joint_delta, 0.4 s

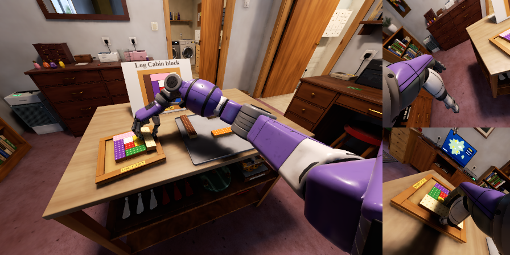R joints 104 38 -55 70 108 -76 -59, 614 -130 45, 2 21 -98, 13 97 21, 28, tips 15 24 124, 24 67 125, 7 67 126, -11 43 55. L joints 114 79 -36 115 85 -98 32, 462 353 246, 0 0 -100, -100 0 0, 96, tips 15 12 123, 21 -106 124, 4 -106 125, -12 -107 122. Torso joints 261. Base. Head -35 37. Camera 199 -50 376, 65 -46 -61, -58 -81 0

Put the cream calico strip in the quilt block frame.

R499498500496501497493504t499498500i500502500m499502500r500500500 B500500500
